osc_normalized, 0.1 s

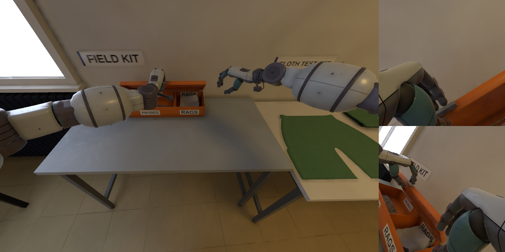R 867 -186 1071, 36 36 -86, 61 61 51, 30, tips 21 33 154, 30 83 155, 6 83 155. L 942 160 1058, 75 1 -66, -66 0 -75, 25, tips 21 -35 153, 30 -81 155, 6 -80 154. Base. Head 0 45. Camera 196 0 1447, 71 0 -71, 0 -100 0

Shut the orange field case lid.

[0.000, 0.000, 0.000, 0.000, 0.000, 0.000, 0.50, 0.000, 0.000, 0.000, 0.000, 0.000, 0.000, 0.000, 0.000, 0.000, -0.015, 0.000, -0.008, -0.001, -0.006, 0.000, 0.58, 0.000, 0.000, 0.000, 0.000, 0.000, 0.000, 0.000, 0.000, 0.000, 0.000, 0.000, 0.000, 0.000, 0.000]
